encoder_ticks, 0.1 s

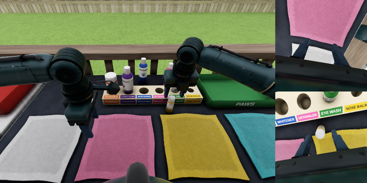R joints 77 36 -75 98 72 -93 55, 512 -149 110, 18 1 -98, 6 -100 0, 55. L joints 93 45 -91 125 93 -90 -10, 355 142 129, 0 0 -100, -100 0 0, 60. Torso joints 349. Base. Head 0 42. Camera 113 0 483, 74 0 -67, 0 -100 0
2927,2460,1199,3157,2869,989,2673,55,3110,2560,1015,3471,3103,1025,1936,60,349,0,0,2048,2047,2525

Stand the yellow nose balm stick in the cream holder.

2914,2457,1192,3152,2857,1002,2672,55,3110,2560,1015,3471,3103,1025,1936,60,349,0,0,2048,2046,2526
